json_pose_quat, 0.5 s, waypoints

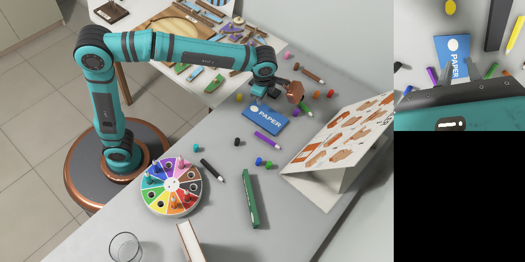R 640 285 95, 11 14 -98, 14 98 15, 33. Base. Camera 704 -513 1027, -22 50 -84, 92 39 -1
{"arm": {"position": [0.640, 0.285, 0.095], "rotation": [0.051, 0.075, 0.993, 0.072], "gripper": 0.033}, "base": [0.000, 0.000, 0.000]}

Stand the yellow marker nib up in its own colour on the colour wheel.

{"arm": {"position": [0.704, 0.476, 0.059], "rotation": [-0.092, 0.172, 0.981, 0.018]}}
